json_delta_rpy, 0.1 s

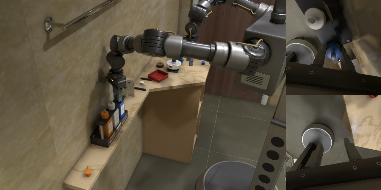R 467 -29 1012, 0 0 -100, 69 -72 0, 52. L 610 452 959, 0 0 -100, 94 -35 0, 33. Base. Camera -192 1318 1743, 50 -67 -55, -80 -60 0

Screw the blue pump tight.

{"left": {"position": {"x": 0.4, "y": -0.3, "z": 0.1}, "rotation": {"roll": 0.1, "pitch": 0.2, "yaw": 0.9}, "grip": 0.39}}
